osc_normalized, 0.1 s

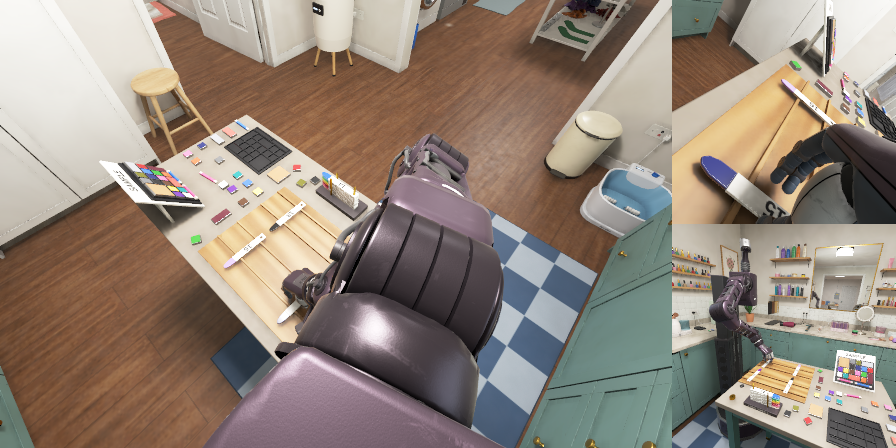R 269 -249 28, 4 4 -100, 96 -29 3, 26, tips 13 20 104, 20 59 106, 5 59 105, -8 34 56, -18 33 50. Base. Head -64 56. Camera 81 -66 707, 24 -50 -83, -90 -44 0

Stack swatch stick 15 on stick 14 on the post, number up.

[-0.001, 0.000, -0.020, 0.000, 0.000, 0.000, 0.35, 0.000, 0.000, 0.000, 0.000, 0.000, 0.000, 0.000, 0.000, 0.000, 0.000, 0.000, 0.000, 0.000, 0.000, 0.000, 0.000, 0.000, 0.000, 0.000, 0.000]
